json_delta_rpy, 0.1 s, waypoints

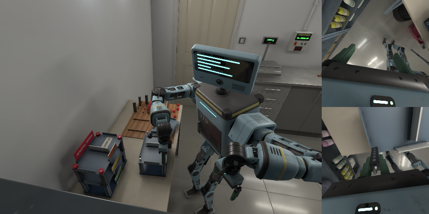R 436 59 209, -1 0 -100, -47 -88 0, 21. L 286 392 317, 0 0 -100, 0 -100 0, 110. Base. Camera 694 672 1032, -30 -76 -58, -93 37 0

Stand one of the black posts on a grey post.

{"right": {"position": {"x": 0.1, "y": -0.1, "z": 0.0}, "rotation": {"roll": 0.1, "pitch": 0.0, "yaw": -0.5}, "grip": 0.29}, "left": {"position": {"x": -0.1, "y": 0.0, "z": 0.1}, "rotation": {"roll": -0.1, "pitch": 0.0, "yaw": -0.1}}, "base": {"forward": 0.2, "left": 0.2, "turn_left": 0.0}}
